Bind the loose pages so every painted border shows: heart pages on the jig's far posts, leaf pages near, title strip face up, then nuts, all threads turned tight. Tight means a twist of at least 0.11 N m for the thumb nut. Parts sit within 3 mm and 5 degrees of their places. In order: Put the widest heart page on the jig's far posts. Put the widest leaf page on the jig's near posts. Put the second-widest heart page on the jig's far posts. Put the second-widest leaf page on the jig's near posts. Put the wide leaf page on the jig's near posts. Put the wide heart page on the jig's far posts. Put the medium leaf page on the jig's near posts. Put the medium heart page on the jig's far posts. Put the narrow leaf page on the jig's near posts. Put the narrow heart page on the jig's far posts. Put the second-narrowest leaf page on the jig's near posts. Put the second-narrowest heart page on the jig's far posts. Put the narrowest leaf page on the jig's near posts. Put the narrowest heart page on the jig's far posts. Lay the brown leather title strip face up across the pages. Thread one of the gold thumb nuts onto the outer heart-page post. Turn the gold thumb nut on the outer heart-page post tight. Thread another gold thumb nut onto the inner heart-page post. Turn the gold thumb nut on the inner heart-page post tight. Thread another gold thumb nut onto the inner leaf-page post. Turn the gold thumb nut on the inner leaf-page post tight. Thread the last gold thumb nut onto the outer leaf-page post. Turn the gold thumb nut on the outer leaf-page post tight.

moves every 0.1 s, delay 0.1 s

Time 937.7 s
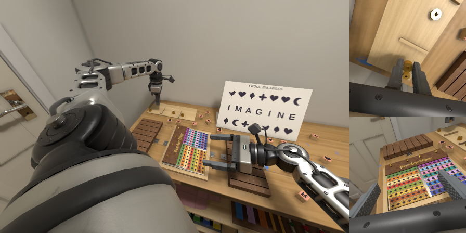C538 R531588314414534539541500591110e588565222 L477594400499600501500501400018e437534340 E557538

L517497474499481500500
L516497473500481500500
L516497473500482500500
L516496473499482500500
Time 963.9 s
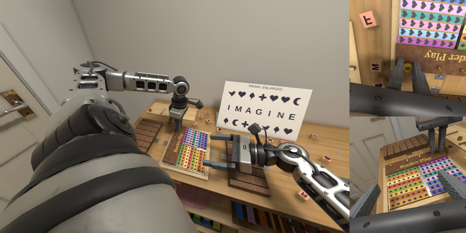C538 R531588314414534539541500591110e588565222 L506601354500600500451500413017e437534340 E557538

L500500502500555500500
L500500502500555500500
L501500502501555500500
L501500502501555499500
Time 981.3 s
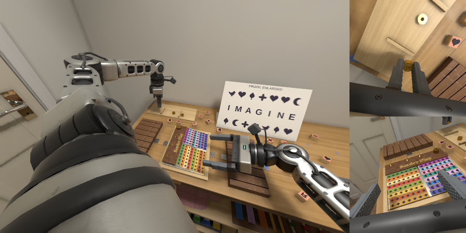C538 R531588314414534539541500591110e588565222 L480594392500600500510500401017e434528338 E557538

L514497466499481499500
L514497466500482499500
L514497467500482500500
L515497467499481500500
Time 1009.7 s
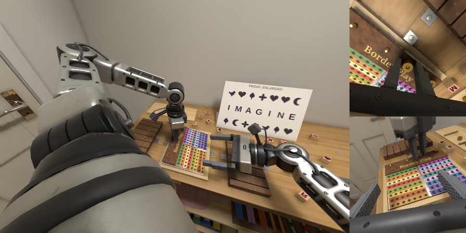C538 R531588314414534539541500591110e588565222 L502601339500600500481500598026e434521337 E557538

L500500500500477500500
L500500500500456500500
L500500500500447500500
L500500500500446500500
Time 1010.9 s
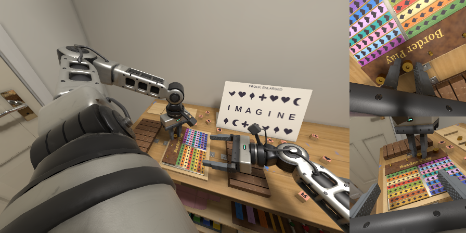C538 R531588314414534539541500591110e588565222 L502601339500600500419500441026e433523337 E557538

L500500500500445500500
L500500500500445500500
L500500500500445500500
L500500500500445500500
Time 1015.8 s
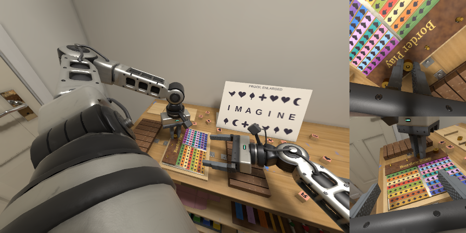C538 R531588314414534539541500591110e588565222 L502601340500600500401500483017e434522337 E557538

L500501499500552500500
L500501500500541500500
L500500500500520500500
hold
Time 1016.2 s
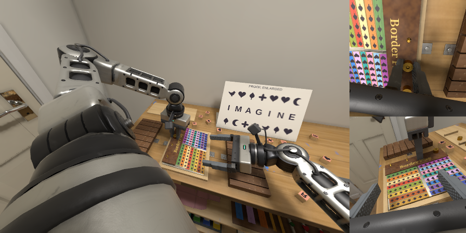C538 R531588314414534539541500591110e588565222 L502601340500600500414500551018e434522337 E557538

hold
L500500500500522500500
L500500500500541500500
L500500500500530500500
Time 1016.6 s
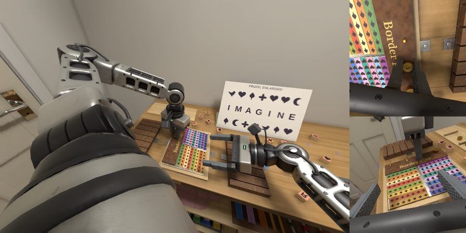C538 R531588314414534539541500591110e588565222 L502601339500600500424500566018e434522337 E557538

hold
L500500501500502500500
hold
hold
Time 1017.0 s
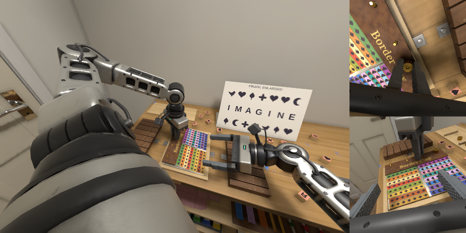C538 R531588314414534539541500591110e588565222 L502601339500600500444500583017e434522337 E557538

L500500500500501500510
L500500500500501500509
hold
hold
L500498500
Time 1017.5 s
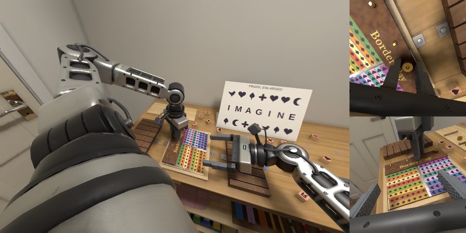C538 R531588314414534539541500591110e588565222 L502601339500600500445500583027e434522337 E557538

L500489500
L500479501500499500500e497494496
L500476505500493500500
L499479510500487500500
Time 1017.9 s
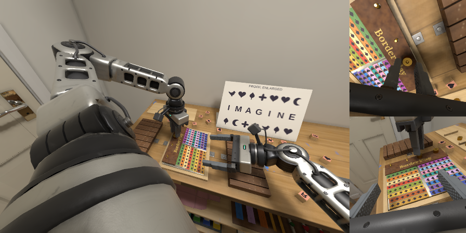C538 R531588314414534539541500591110e588565222 L502595340500600500443500582026e433520336 E557538

L499488514500484500500
L499497515500483500506
L500501515500482500500
L500502515500482500500
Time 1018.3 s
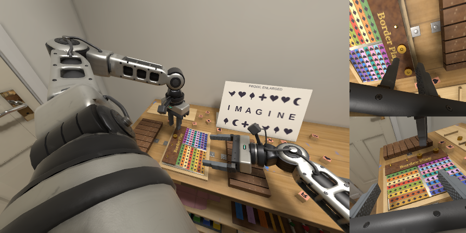C538 R531588314414534539541500591110e588565222 L501590346500600500424500566032e432518335 E557538

L499502515500482500500
L499502515500482500500
L499501515500482500500
L500501515500482500500
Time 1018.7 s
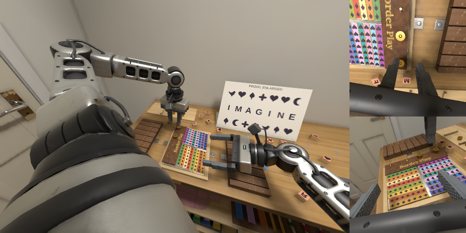C538 R531588314414534539541500591110e588565222 L501591353500600500409500542032e433520336 E557538

L500502514500482500500
L500502515500482500500
L499501515500482500500
L499502515500482501500
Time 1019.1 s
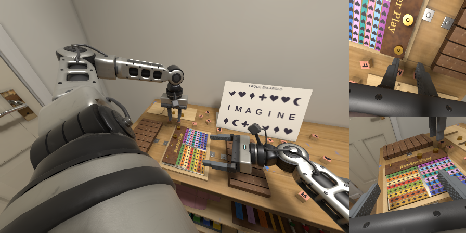C538 R531588314414534539541500591110e588565222 L501592359500600500401501515032e433523337 E557538

L499502515500483501500
L499502515501483500500
L500501515501482500500
L500501515500482500500
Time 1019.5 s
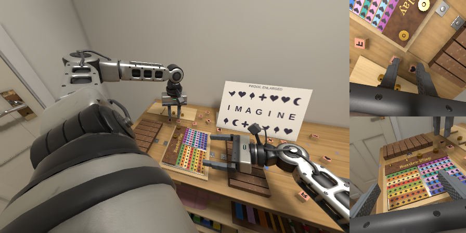C538 R531588314414534539541500591110e588565222 L501593366500600500401500488032e435526338 E557538

L499502515500482500500
L500502515500482500500
L500502514500482500500
L499502515500482500500
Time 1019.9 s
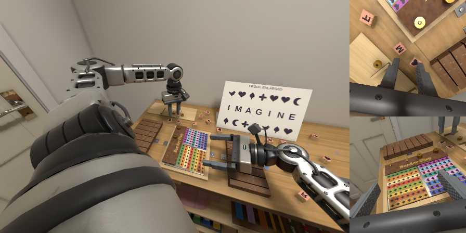C538 R531588314414534539541500591110e589565222 L501593372500600499408500461032e436532340 E557538

L499501515501483500500
L499501515501483500500
L500502515500482500500
L500502515500482500500
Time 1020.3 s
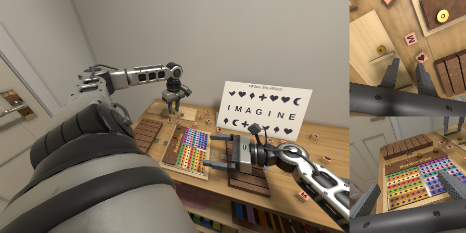C538 R531588314414534539541500591110e588565222 L500594379500600500422500438032e438538341 E557538

L500502515500482500500
L499501514500482501500
L499501514500482501500
L500502515501482500500
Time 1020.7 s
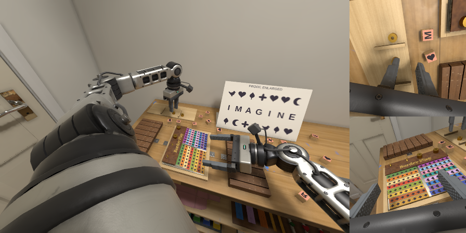C538 R531588314414534539541500591110e588565222 L500595385500600499442499419032e442544342 E557538

L500503515501483500500
L499504514500483500500
L500507511500487500500
L500510507500492500500
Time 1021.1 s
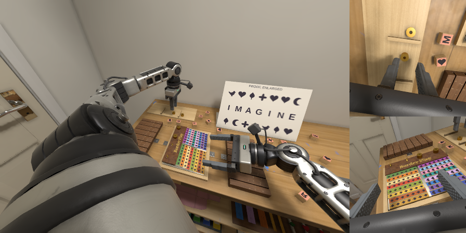C538 R531588314414534539541500591110e588565222 L499596392500600499465499406032e447549343 E557538

L500507503
L500503501501499500500
hold
hold
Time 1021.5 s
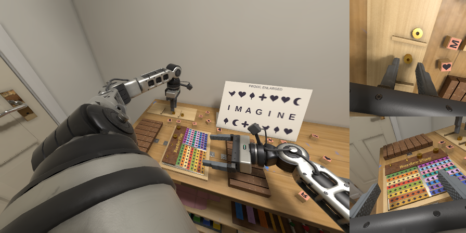C538 R531588314414534539541500591110e588565222 L500599393500600500470500405032e448550343 E557538

hold
L501500500 B500500501
R501500500 L502500500 B500500503
R502500500500501500500 L503500500 B500500506
R503500499 L504500500500501500500 B500500508
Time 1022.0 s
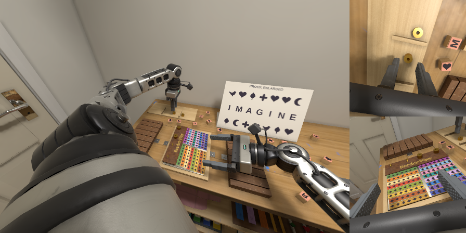C538 R531588314415534539541500591110e588565222 L500599393500600500470500405032e449550343 E557538

R503500498500501500500 L506500499 B500500509
R504500498500501500500 L508500499500502500500 B500500511
R505500498500502500500 L511500499 B500500514
R507500497500502500500 L512500500500502500500 B500500515
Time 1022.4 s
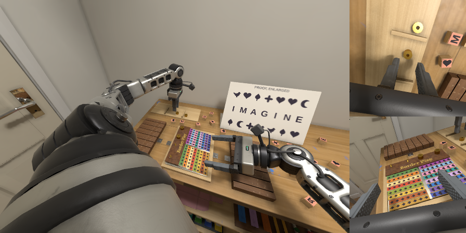C538 R533588314415534541543500590110e589565220 L503599393500600500468500405032e451552344 E557538

R508500496500502500500 L514500500500503500500 B500500517
R509500496500503500500 L517500498500503500500 B500500518
R510500496500503500500 L519500498500503500500 B500500520
R511500495500503500500 L521500498500503500500 B500500521
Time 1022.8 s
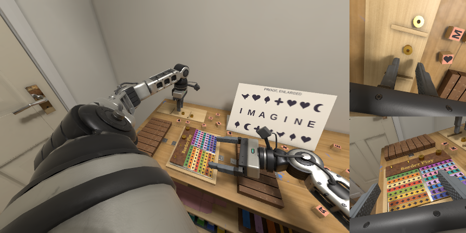C538 R536588312417534544547500588110e592566216 L510599392500600500464500407032e457554345 E557538

R511500494500504500500 L522500497500504500500 B500500521
R512500493500504500500 L523500496500504500500 B500500522
R513500493500504500500 L524500496500504500500 B500500523
R513500493500504500500 L525500496500504500500 B500500523
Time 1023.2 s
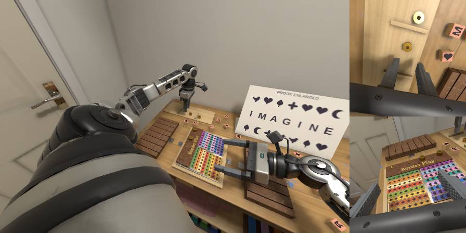C538 R541588310419535548551500586110e594566212 L519599391500600500460500409032e465557345 E557538

R512500492500504500500 L526500496500504500500 B500500523
R513500492500504501500 L526500495500505500500 B500500524
R513500492500505501500 L525500494500505500500 B500500524
R512500492500505500500 L525500494500504500500 B500500523
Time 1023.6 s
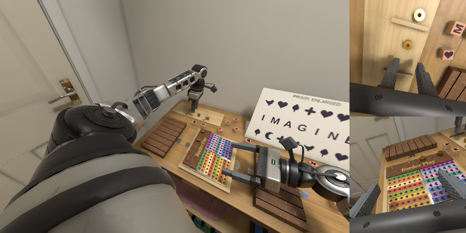C538 R547588306423534554557500582110e597566205 L531599389500600500452500412032e476558346 E557538

R513500491500504500500 L526500493500504500500 B500500522
R513500491500504500500 L526500493500504500500 B500500521
R512500491500504500500 L525500493501504500500 B500500520
R511500492500504500500 L523500492501504500500 B500500518
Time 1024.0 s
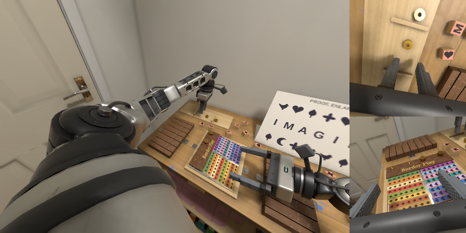C538 R553588302427534559563500578110e599566198 L543599386500600500447499415032e485558344 E557538

R511500492500504500500 L522500492500504500500 B500500517
R510500492500504500500 L521500493500504500500 B500500516
R509500493500503500500 L519500494500504499500 B500500515
R507500493500502500500 L517500494500503499500 B500500512
